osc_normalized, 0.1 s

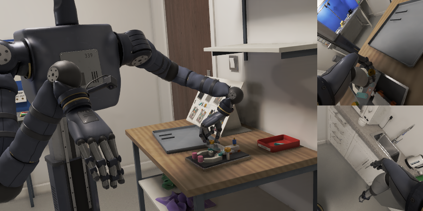R 469 -133 262, 0 0 -100, 100 0 0, 96, tips 15 -12 123, 21 106 124, 4 106 125, -13 107 122, -28 104 102. L 97 555 68, 1 0 -100, 73 68 0, 17, tips 16 -31 124, 24 -62 125, 6 -63 125, -10 -43 56, -22 -42 51. Base. Camera 1059 -403 524, -79 57 -20, 60 80 -9

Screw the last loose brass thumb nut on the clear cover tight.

[0.000, 0.000, 0.000, 0.000, 0.000, 0.000, -1.00, 0.000, 0.000, 0.000, 0.000, 0.000, 0.000, 0.000, 0.000, 0.000, 0.000, 0.000, 0.000, 0.000, 0.000, 0.000, 0.000, 0.000, 0.003, 0.002, 0.000, -0.013, 0.66, 0.007, 0.032, 0.006, 0.003, -0.016, 0.003, 0.000, -0.016, 0.004, 0.000, 0.000, 0.000, 0.000, 0.000, 0.000, 0.000, 0.000, 0.000]
